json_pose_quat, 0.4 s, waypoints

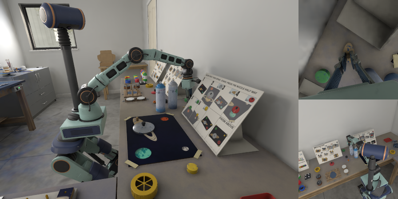R 696 48 851, 10 -9 -99, -69 -72 0, 14. Base. Camera 254 -898 1256, 15 93 -34, 99 -17 -3
{"arm": {"position": [0.696, 0.048, 0.851], "rotation": [0.024, 0.926, -0.373, 0.062], "gripper": 0.014}, "base": [0.000, 0.000, 0.000]}

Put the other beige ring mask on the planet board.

{"arm": {"position": [0.696, 0.048, 0.857], "rotation": [0.024, 0.926, -0.372, 0.062], "gripper": 0.008}}
